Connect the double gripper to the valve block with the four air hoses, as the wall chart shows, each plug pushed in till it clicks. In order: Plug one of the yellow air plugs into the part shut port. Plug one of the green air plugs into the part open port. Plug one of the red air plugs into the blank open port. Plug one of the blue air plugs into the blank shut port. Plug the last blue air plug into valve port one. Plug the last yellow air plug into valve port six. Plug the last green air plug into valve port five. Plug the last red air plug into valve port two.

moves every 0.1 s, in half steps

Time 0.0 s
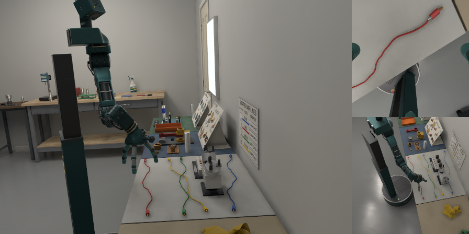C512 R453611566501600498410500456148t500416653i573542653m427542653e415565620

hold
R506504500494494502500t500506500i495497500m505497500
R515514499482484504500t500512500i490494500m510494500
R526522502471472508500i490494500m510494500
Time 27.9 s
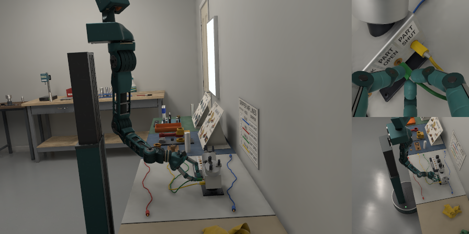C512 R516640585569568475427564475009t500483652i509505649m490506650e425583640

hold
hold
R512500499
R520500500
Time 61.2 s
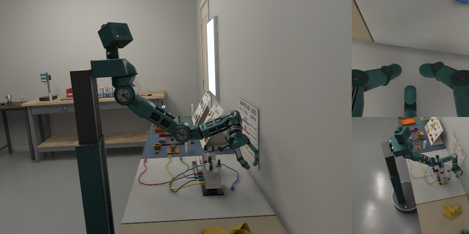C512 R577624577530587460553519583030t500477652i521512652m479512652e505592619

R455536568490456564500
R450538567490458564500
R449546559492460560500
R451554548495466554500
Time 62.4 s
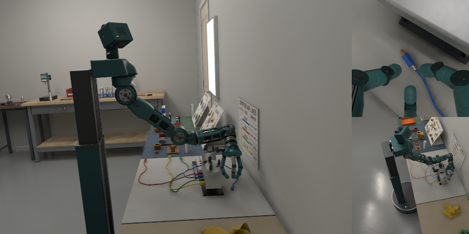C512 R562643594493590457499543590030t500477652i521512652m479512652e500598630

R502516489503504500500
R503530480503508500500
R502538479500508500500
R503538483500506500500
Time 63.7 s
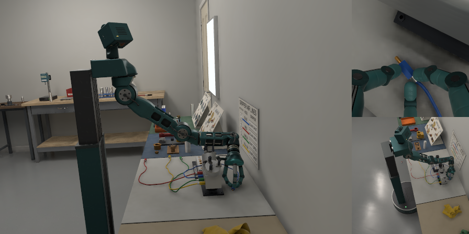C512 R562653589491591459504542591016t500476652i510506648m488507651e504593627

Rm506497497
Rt500501500
Rm505497499
hold
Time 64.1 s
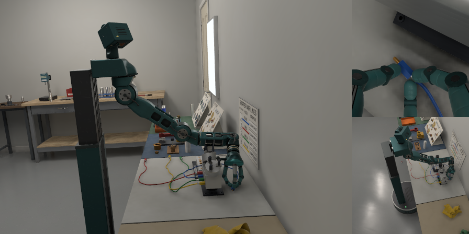C512 R562653589490591459504542591015t500476653i510506648m490506650e504593627

Rm505497498
Rt500502499i496497497m505498498
Ri496497497m505498498
hold
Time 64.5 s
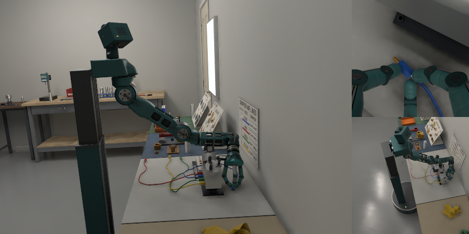C512 R562653589490591459504542591015t500476653i510506648m490506650e504593627

Ri492495498m510494495
Ri488493493m513492491
hold
Rm511494492
Rm510494493
Ri488493491m509495494
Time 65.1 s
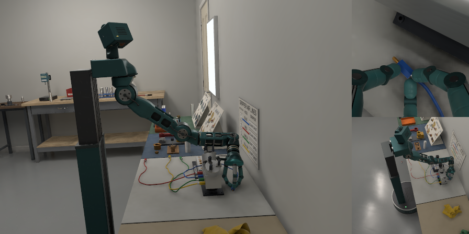C512 R562653589490591459504542591013t500475653i510506649m492504649e504593627

hold
hold
hold
hold
R500498500
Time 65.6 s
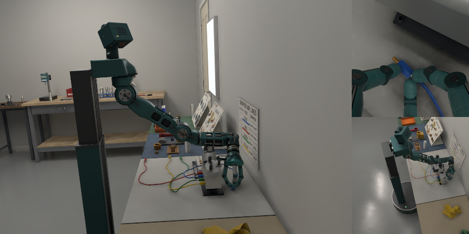C512 R562653589490591459504542591013t500475653i510506648m492505649e504593627

R500488500e502488499
R502474499e502472499
R502460499e500462500
R500450500e497464500
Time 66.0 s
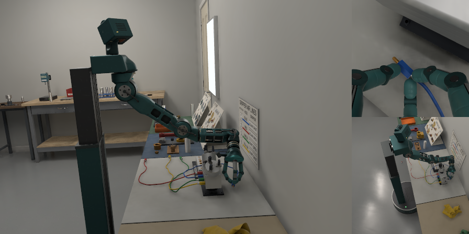C512 R562647589490591459504542591013t500475653i510506648m492505649e504589627

R498450501e496464501
R498456501e497462500
R500460500e500458500
R500460500e502458499
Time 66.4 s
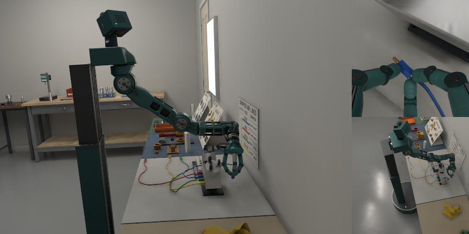C512 R562637589490591459504542591013t500475653i510506648m492505649e504580627

R500458500e500458500
R500458500e500458500
R500460500e500458500
R500460500e500458500
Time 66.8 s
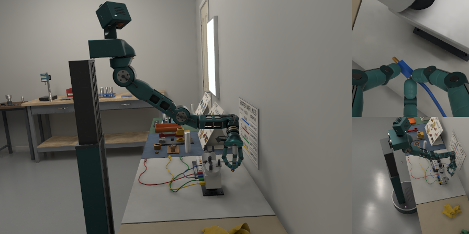C512 R562628589490591459504542591014t500475653i510506648m492505649e504571627

R500460500e500458500
R500460500e500458500
R500466500e502456499
R500478500e504462499
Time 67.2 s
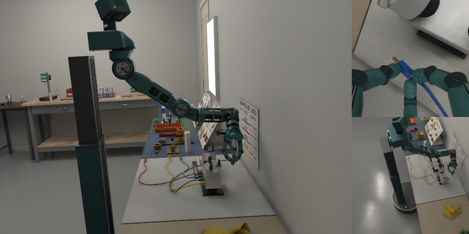C512 R562621589490591459504542591014t500475653i510506648m492505649e504562627

Re503480500
hold
hold
R500498500
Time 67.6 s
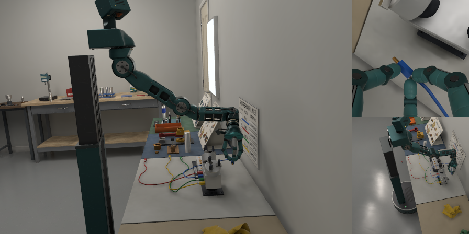C512 R562620589490591459504542591014t500475653i510506648m492505649e504559627

hold
R500494500
R503478498499502498500
R509458496495502496500
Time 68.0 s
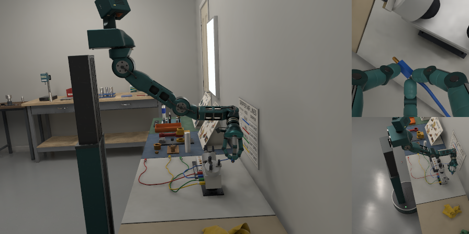C512 R563617589491590458505543590014t500475653i510506648m492505649e504560627

R517436493492502493500
R520420490491502492500
R522410489491504492500
R520406490490504490500
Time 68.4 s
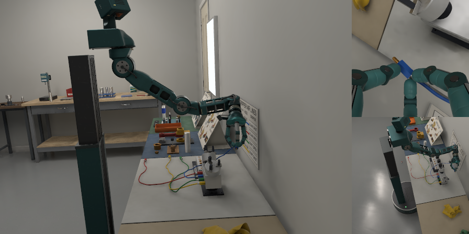C512 R567602587495588453509547588014t500475653i510506648m492505649e505558627

R518404491491504487500
R516404491492502486500
R516402491494502485500
R512404493493502483500
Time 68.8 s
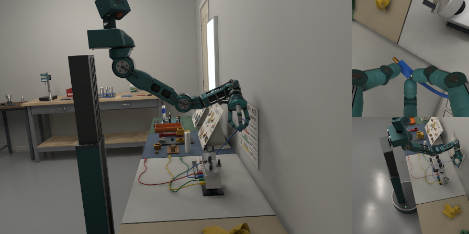C512 R571578585504585448517551585014t500475653i510506648m492505649e507555628

R512410496493502480500
R512420499495502479500
R508440501497502480500
R505458504500500483500
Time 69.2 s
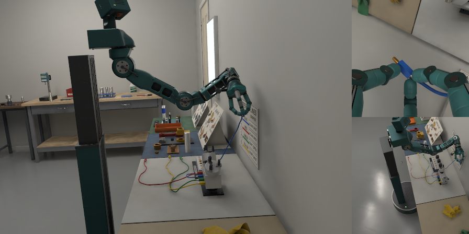C512 R573563585517582445525550583014t500475653i510506648m492505649e509553628

R502478503500500490500
hold
hold
hold
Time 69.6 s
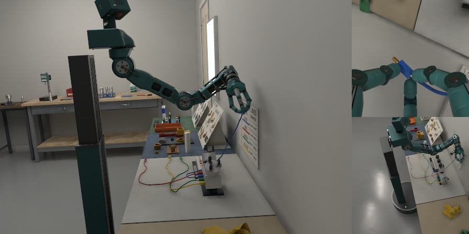C512 R574561585519582445527549583014t500475653i510506648m492505649e509553628

hold
hold
hold
hold
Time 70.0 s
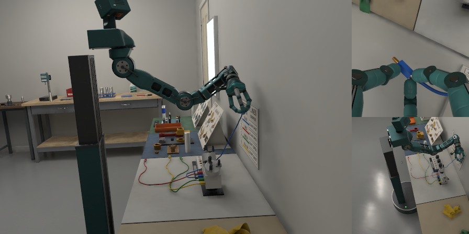C512 R574561585519582445527549583014t500475653i510506648m492505649e509553629

hold
hold
hold
hold
R503518510504498492500
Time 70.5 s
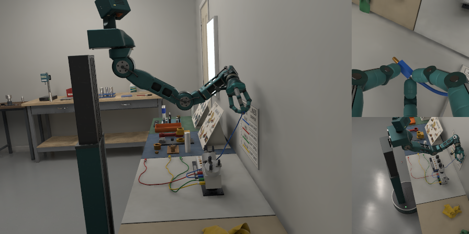C512 R574561585519582445527549583014t500475653i510506648m492505649e509553629

R507540522508498484500
R505566531511498485500
R504584536514498485500
R502598543518498484500
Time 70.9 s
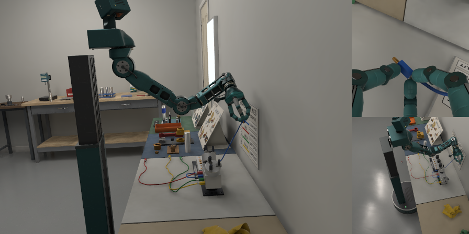C512 R575572590528583451530541586014t500475653i510506648m492505649e504560630

R499604550519500486500
R497604557521500485500
R496598565523500483500
R494582579525502479500
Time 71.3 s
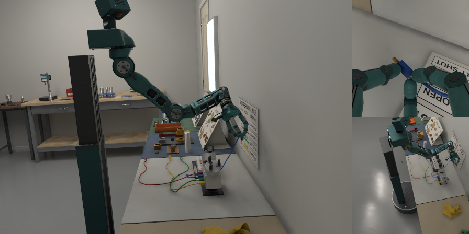C512 R575596604539585465534522591014t500475653i510506648m492505649e495569632

R494566594527502475500
R490550604530504470500
R482540607532506466500
R465536605536508464500
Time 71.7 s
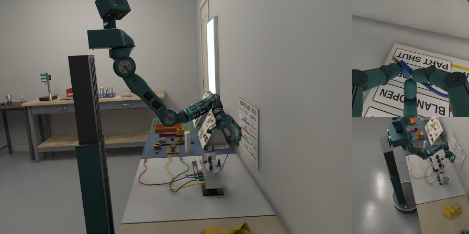C512 R573608626556580482539494592014t500475653i510506648m492505649e485576637

R448536598540512463500
R432532590544514465500
R420524584544516468500
R412514577543516471500
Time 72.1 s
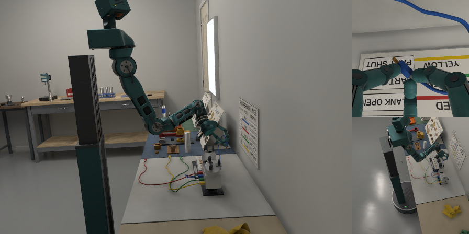C512 R560615647575566497541457580013t500475653i510506648m492505649e465586637

R406508571545516474500
R402502569545516477500
R402502567547516480500
R405514567550518483500
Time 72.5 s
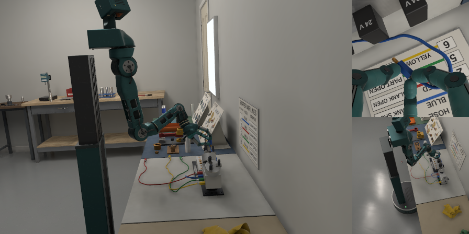C512 R539615662586551507540427555013t500475653i510506648m492505649e445591631

R414528565551518488500
R439548555546516491500
R466564542536514496500
R491564524522508499500
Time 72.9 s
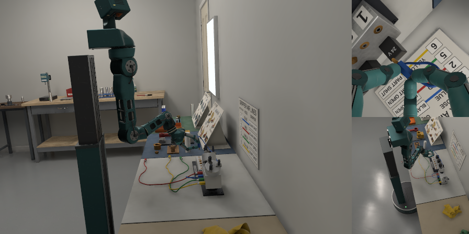C512 R525624674590542510539411523013t500475653i510506648m492504649e436592624

R504548509
R507526502
hold
R500500500
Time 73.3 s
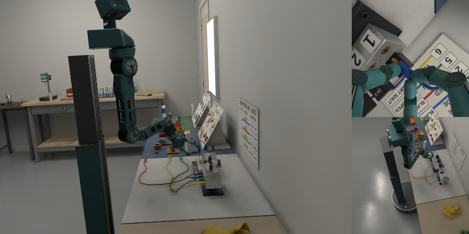C512 R526631675590542511539410519013t500475653i510506648m492504649e436592624

hold
R500502500
R500506500506500505500
R500512500513500508500
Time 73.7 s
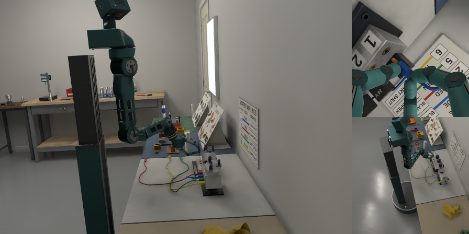C512 R526632675590543511541410518013t500475653i510506648m492504649e436592624

R500516500509500506500
R500516500
R500514500
R500512500
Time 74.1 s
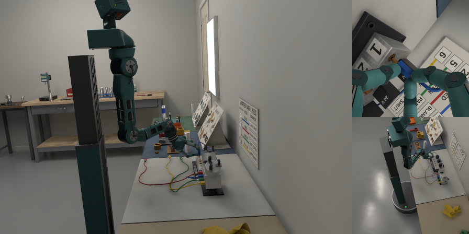C512 R526635675589545513543411514013t500475653i510506648m492504649e435592624

R500510500
R500508500
hold
hold
